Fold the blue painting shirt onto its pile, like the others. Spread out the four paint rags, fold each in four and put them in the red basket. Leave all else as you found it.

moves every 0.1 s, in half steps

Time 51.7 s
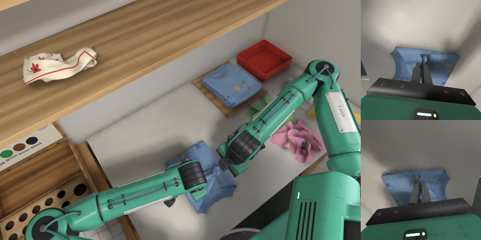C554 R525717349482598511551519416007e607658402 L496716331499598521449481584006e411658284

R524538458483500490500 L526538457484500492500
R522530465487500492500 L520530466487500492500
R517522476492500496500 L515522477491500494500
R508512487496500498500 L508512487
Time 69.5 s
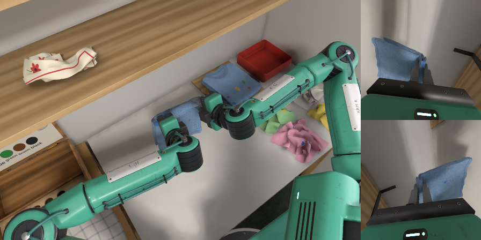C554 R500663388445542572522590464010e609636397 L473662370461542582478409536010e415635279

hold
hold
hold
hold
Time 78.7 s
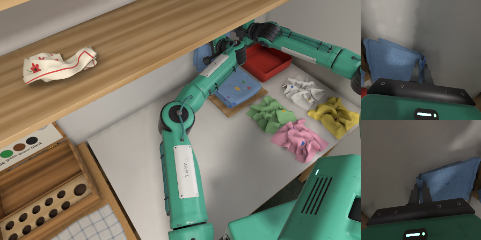C554 R541666498438526574515597479010e641648390 L515665479452526584485403521010e486650356

R505536487 L505534487499500498500e502510503
R513536476498500497500 L511536478496500498500e500508503
R516536471495500496500 L515536472495500496500e497508502
R517530466495500496500 L519532467494500495500e494510502
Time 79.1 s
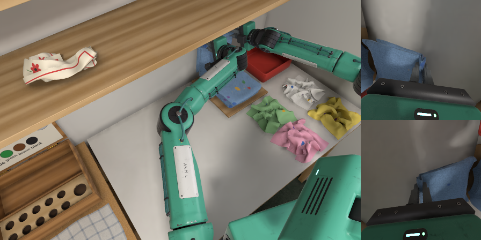C554 R543674495439529573517596476010e644650389 L517673476453529583484404524010e485651356

R518530463495500496500 L519530465494500495500
R519530465494500495500 L519530467494500495500
R519532467494500495500 L519530467494498495500
R519532467494500495500 L519532467492498496500
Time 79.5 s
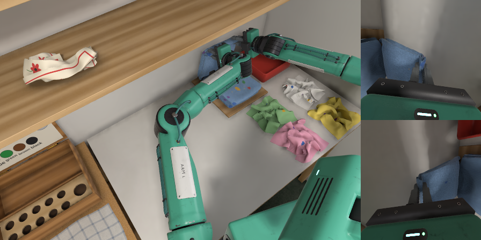C554 R547679489440534572519594472010e652652388 L521678470454534582480406528010e483653356

R519534467492500496500 L520532469492500496500
R519532467492500496500 L518532470494500495500
R519532467494500495500 L518532470494500495500
R520532469494500495500 L518532470494500495500
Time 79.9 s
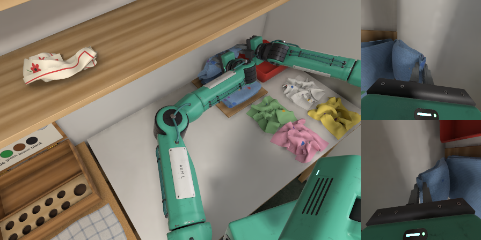C554 R552687482441540570523591467010e657653386 L526686463455541580477409533010e482655357

R518532470494498495500 L520532469494500495500e504506502
R517532468494498495500 L518532470492500496500
R518532470494500495500 L518532470492500496500
R518534470493500493500 L518534470494500495500
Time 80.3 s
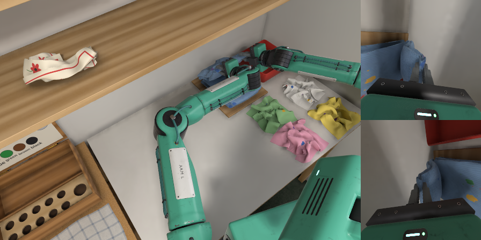C554 R556694477442546568526589462010e662654383 L530693457457546578474411538010e481657357

R518536470491500494500 L518536470493500493500
R518536470491500494500 L518536470491498494500
R518536470491500494500e513498494 L518536470491498494500
R518536470493500493500e507492495 L518536470491500494500
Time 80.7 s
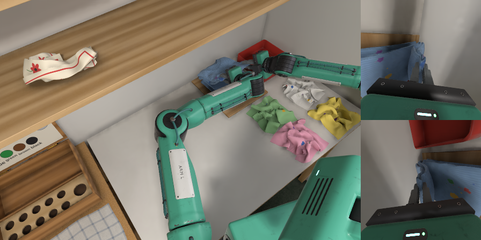C554 R561701471444552565530585457010e666655382 L535700451459553574470415543010e481660357

R515534470493500493500e507494495 L516534471491500494500
R517534468491500494500e513504494 L516534471491500494500
R521534471491500494500e513502494 L518534470493500493500
R520534469491500494500 L521534468493500493500
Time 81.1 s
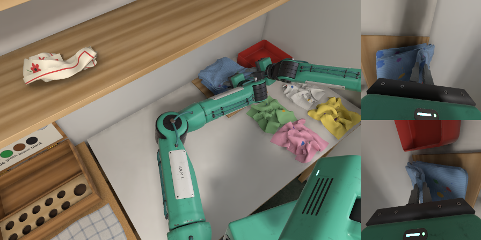C554 R565708465447558561533581452010e670655380 L539707446461559571466419548010e481664357

R519532467493500493500 L520530469491500494500
R519528467493500493500 L520528469491500494500
R518524470491500494500 L519526472491500494500
R514520475492500496500 L515518477494500495500
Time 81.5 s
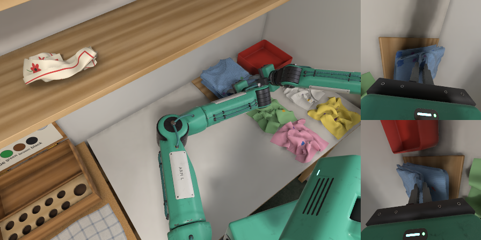C554 R569714459449564558536577447010e673656378 L543713440464565567463424553010e482667358

R512514482495500496500 L510512483495500496500
R505508489 L505508489
R499504496498500497500
hold
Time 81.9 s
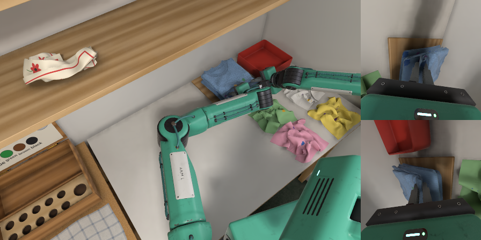C554 R571716457451566556538575445010e674656377 L545715438465567566462426555010e482668358

hold
hold
hold
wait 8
R497498500500500500510 L497500500500500500510
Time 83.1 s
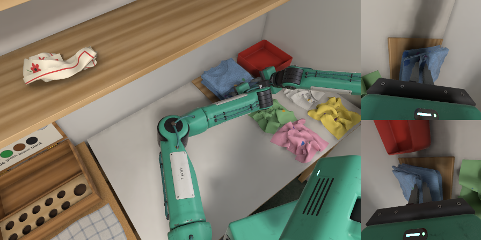C554 R571716457451567556538574445010e674655377 L545715438465567566462426555010e482668358

R497496502500500500514 L496496501500500500514
R495492503 L493492505e503490500
R493490505500500500525 L493490505499500498510e500490500
R495490503e492494503 L495488503e500490500
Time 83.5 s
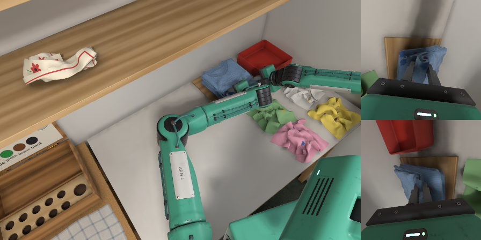C554 R570715458451566556538574445010e673655378 L544714439465567566462426555034e482667358

R496490501500500500533e492490503 L496490501500500500508
R497492500 L497492500
R499494496 L499494496
R507498485 L507500485
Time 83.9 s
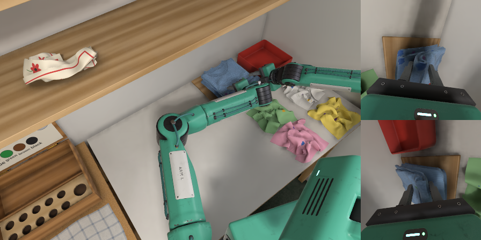C554 R570713458451567556538574445043e673654378 L544712439465567565462426555042e482665358

R514498475 L514500478
R520498466 L521498468
R524500461 L526498460
R524500461 L526500460
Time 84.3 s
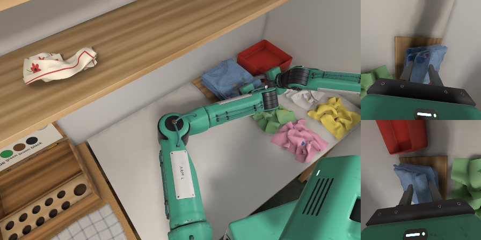C554 R574713452451566556538574445043e678654374 L548711433465567566462426555042e483665358

R522498462499498498500 L523500464
R520496466498498497500 L519496467498500497500
R518492470495500496500 L517492468494500495500
R515488470492500496500 L516488471494500495500
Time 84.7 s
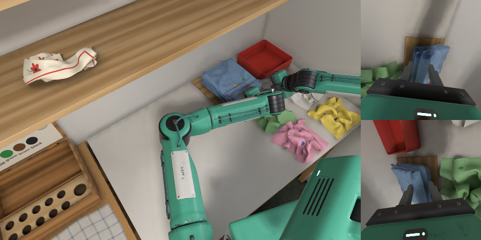C554 R579711445452569554539572443043e684654369 L553710425467569564460428557042e484665358

R515484470493500493500 L518484473494500495500
R516478474493500493500e506478488 L518478473492500496500
R516474474492500496500 L516474474492500496500e507480500
R514472475492500496500 L513472476494500495500
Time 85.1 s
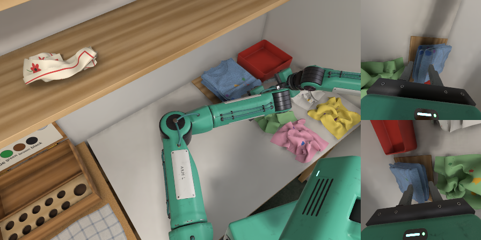C554 R583706440454574550542567439043e687651366 L556705420469574560458433561042e485663358

R511472478494500495500 L512470479495500496500
R507478483 L510478483495500496500
R505486489498500497500 L506484488
R503492493
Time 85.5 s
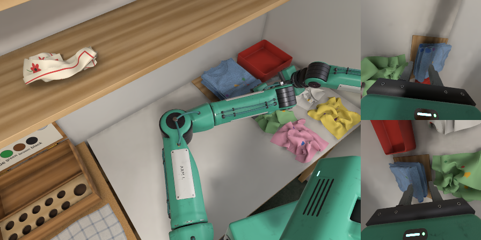C554 R584702437457576548544564437043e689649364 L559701417471576558457435563042e485661358

L499498496
hold
L499500498
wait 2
R501502494498504501500 L493500493498500497500
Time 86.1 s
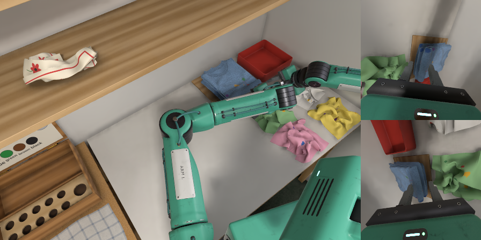C554 R585702437457576548543564437043e689649364 L559701417471576558457436563042e486660358

R504502488497510502500 L485500486498502494500
R505504482492518503500 L478500479499504491500
R505504477491524504497 L472500474499506488500
R506506474491528504500 L468500471498506487500
